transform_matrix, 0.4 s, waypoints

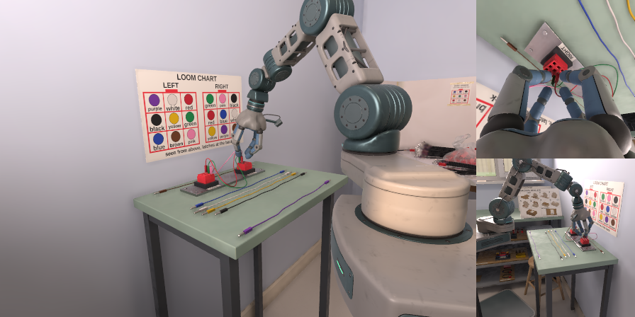R 428 -472 939, 29 -7 -95, 47 88 8, 29, tips 0 -24 157, 24 0 158, 0 24 157, -24 0 157. Base. Camera 239 434 1120, 22 -95 -22, -98 -22 -4
matrix: -0.832 0.470 0.294 0.428 0.471 0.879 -0.073 -0.472 -0.293 0.078 -0.953 0.939; gripper: 0.029; thumb: 0.000 -0.024 0.157; index: 0.024 0.000 0.158; middle: 0.000 0.024 0.157; ring: -0.024 0.000 0.157
base: 0.000 0.000 0.000

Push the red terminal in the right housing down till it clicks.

matrix: -0.832 0.470 0.295 0.428 0.472 0.879 -0.068 -0.472 -0.291 0.083 -0.953 0.940; gripper: 0.030; thumb: 0.000 -0.023 0.157; index: 0.023 0.000 0.157; middle: 0.000 0.025 0.157
base: 0.000 0.000 -0.001
